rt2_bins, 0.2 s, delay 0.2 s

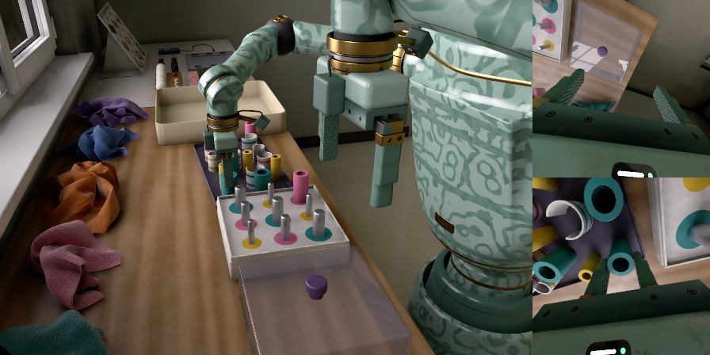R 552 -266 63, -1 -1 -100, 20 98 -1, 38. L 528 229 309, 0 0 -100, 0 100 0, 110. Base. Camera 774 638 552, -29 -83 -47, -94 34 -2

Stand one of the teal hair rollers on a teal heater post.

0 127 130 156 128 128 128 181 128 128 128 128 128 128 0 128 128 128
